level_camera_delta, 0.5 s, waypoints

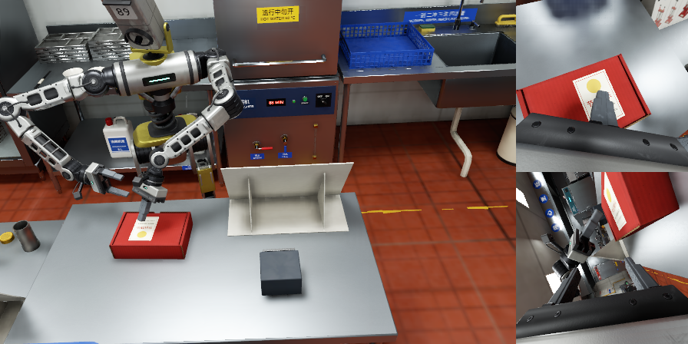R -518 919 1135, 94 12 -33, -6 98 18, 80. L -429 956 1011, -35 82 -45, -79 0 61, 0. Base. Camera 1867, -3 61 79, 100 5 0

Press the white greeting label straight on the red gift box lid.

R500501501500501500500 L496540492499500500501 B500500500
